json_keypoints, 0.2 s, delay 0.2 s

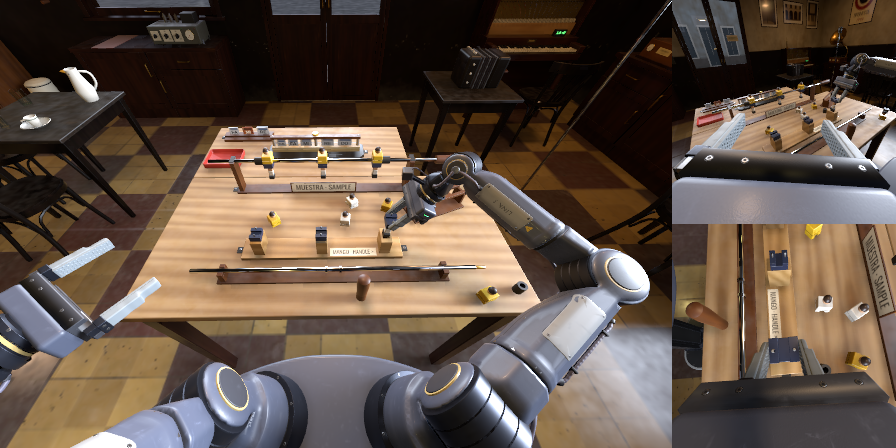R 501 -162 154, 5 53 -84, 100 1 7, 39. L 248 338 332, 85 -52 -12, -53 -84 -14, 110. Base. Head 0 50. Camera 49 0 674, 64 0 -77, 0 -100 0
{"right": {"points": [494.1, -225.7, 255.2, 471.0, -162.1, 151.8, 530.1, -161.5, 156.0]}, "left": {"points": [146.0, 399.8, 347.0, 213.4, 283.5, 323.3, 282.1, 392.4, 341.1]}, "base": [0.0, 0.0, 0.000], "head": [-0.002, 0.872]}

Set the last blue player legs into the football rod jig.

{"right": {"points": [491.8, -228.0, 249.1, 473.6, -164.4, 146.0, 522.9, -163.8, 149.5]}, "left": {"points": [145.9, 400.0, 346.8, 213.3, 283.7, 323.2, 282.0, 392.6, 341.1]}, "base": [0.0, -0.2, 0.000]}
